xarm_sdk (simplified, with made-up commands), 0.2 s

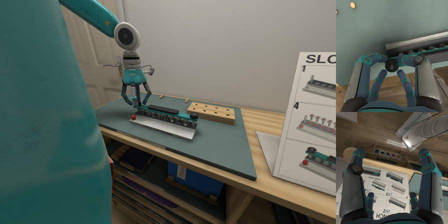R 383 -167 317, 0 0 -100, 0 100 0, 126, tips 0 -73 123, 72 0 123, 0 72 123, -72 0 123. L 266 481 91, 0 -1 -100, 88 -48 0, 36, tips 0 25 123, 24 0 123, 0 -25 123, -25 0 123. Base. Head 55 28. Camera 129 75 265, 51 72 -47, 82 -57 0
right.set_servo_cartesian([383.3, -167.5, 317.4, 179.8, -0.2, 179.9])
right.set_gripper_position(850)
right.move_thumb(0.0, -72.6, 123.2)
right.move_index(72.4, 0.0, 123.3)
right.move_middle(0.0, 72.4, 123.3)
right.move_ring(-72.4, 0.0, 123.3)
left.set_servo_cartesian([265.5, 481.1, 90.7, 179.8, 0.4, 61.2])
left.set_gripper_position(246)
left.move_thumb(0.0, 25.3, 122.7)
left.move_index(24.4, 0.0, 122.6)
left.move_middle(0.0, -24.6, 123.0)
left.move_ring(-25.0, 0.0, 122.9)
base.move(0.0, 0.0, 0.0)
head.move(55.0, 28.0)

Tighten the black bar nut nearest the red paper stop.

left.set_servo_cartesian([265.4, 481.2, 90.7, 180.0, 0.3, 61.8])
left.move_thumb(0.0, 25.4, 122.7)
left.move_index(24.1, 0.0, 122.6)
left.move_middle(0.0, -24.3, 123.0)
left.move_ring(-25.2, 0.0, 122.9)
base.move(0.0, 0.1, 0.0)
head.move(54.9, 27.9)
